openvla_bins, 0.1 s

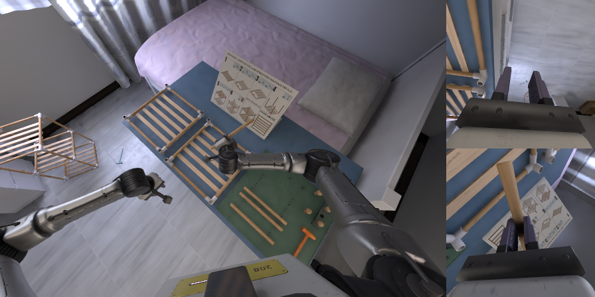R 11 -43 711, -4 -53 84, -61 -66 -44, 14. L -287 173 647, 0 36 93, -66 70 -27, 34. Base. Camera 784, 0 -36 -93

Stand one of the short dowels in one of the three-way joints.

110 113 129 148 145 108 0 128 128 128 128 128 128 93 128 128 128
